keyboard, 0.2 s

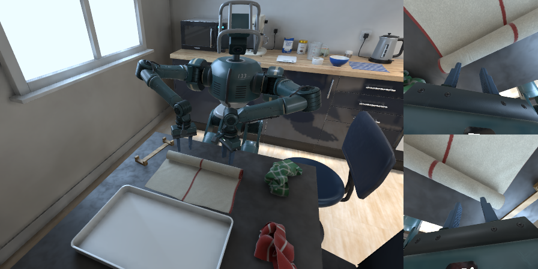R -81 633 875, 0 100 0, -95 0 -30, 44. L 117 632 794, 0 100 0, -47 0 88, 44. Base. Camera 705, 0 54 84, 100 0 0

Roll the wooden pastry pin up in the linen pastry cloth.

R> d2 f7 w3 L> d1 f7 w2
